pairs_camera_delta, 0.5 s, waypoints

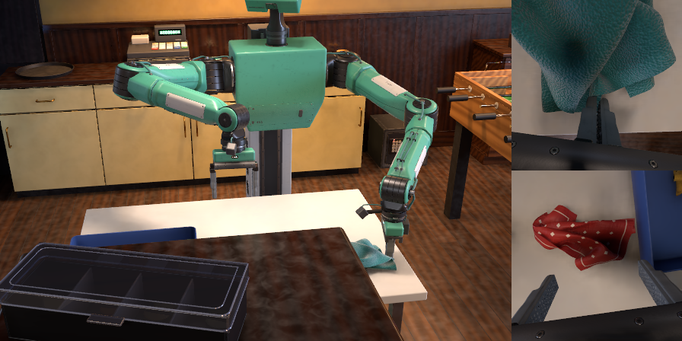R -59 61 1645, 1 97 24, -99 5 -15, 100. L 382 243 1709, 0 92 40, 9 -40 91, 3. Base. Camera 954, -1 -91 -42

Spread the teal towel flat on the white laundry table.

R: position x=+90 y=+0 z=+22 rotation rx=+0.6 ry=+29.5 rz=+7.5 grip=-9 | L: position x=+29 y=-64 z=-29 rotation rx=+0.4 ry=-0.1 rz=+0.1 grip=+2 | base forward=+0 left=+0 turn_left=+0.0
